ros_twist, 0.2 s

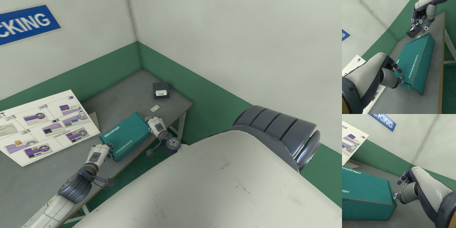R 456 -134 913, 70 12 -71, 72 -15 68, 14, tips 15 26 124, 15 68 125, 6 43 74, -10 41 66, -22 39 59. L 441 95 895, 35 -21 -91, -66 64 -40, 2, tips 15 -34 124, 16 -58 125, 6 -44 74, -10 -41 66, -22 -39 59. Base. Camera 107 -42 1517, 45 -33 -83, -60 -80 0

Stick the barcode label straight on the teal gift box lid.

right_twist: {linear: {x: 0.124, y: -0.210, z: -0.011}, angular: {x: -0.21, y: -0.16, z: -0.35}}
right_gripper: {position: 0.014}
right_thumb: {thumb_x: 0.000, thumb_y: 0.000, thumb_z: 0.000}
right_index: {index_x: 0.000, index_y: 0.000, index_z: 0.000}
right_middle: {middle_x: 0.000, middle_y: 0.000, middle_z: 0.000}
right_ring: {ring_x: 0.000, ring_y: 0.000, ring_z: 0.000}
right_little: {little_x: 0.000, little_y: 0.000, little_z: 0.000}
left_twist: {linear: {x: 0.035, y: -0.027, z: 0.008}, angular: {x: -0.33, y: 0.38, z: 0.48}}
left_gripper: {position: 0.004}
left_thumb: {thumb_x: 0.000, thumb_y: 0.007, thumb_z: 0.000}
left_index: {index_x: 0.003, index_y: 0.003, index_z: 0.000}
left_middle: {middle_x: 0.004, middle_y: 0.000, middle_z: 0.003}
left_ring: {ring_x: 0.000, ring_y: -0.004, ring_z: 0.003}
left_little: {little_x: 0.004, little_y: 0.000, little_z: 0.000}
cmd_vel: {linear: {x: 0.000, y: 0.000}, angular: {z: 0.00}}
